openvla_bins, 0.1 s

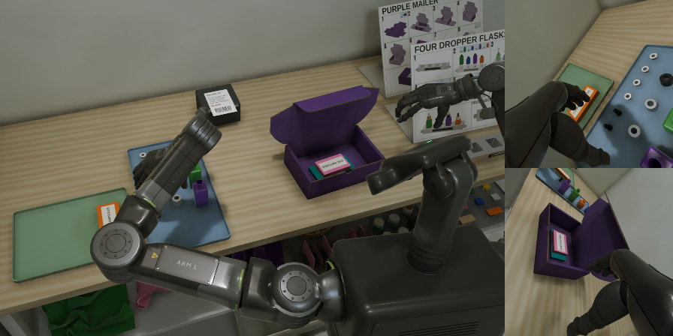R 455 -130 1311, -17 52 84, -98 -19 -8, 92, tips 15 -8 124, 21 97 127, 4 101 125, -12 101 121, -28 101 104. L -222 34 1198, -5 68 74, 99 14 -7, 87, tips 15 4 125, 21 -98 126, 4 -98 125, -12 -98 122, -28 -98 105. Base. Camera 1838, 2 -68 -73

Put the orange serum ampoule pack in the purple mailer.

128 128 128 128 128 128 244 128 128 128 128 128 128 128 128 128 128 128 128 128 128 128 110 130 124 128 120 119 231 128 128 128 128 128 128 128 128 128 128 128 128 128 128 128 128 128 128
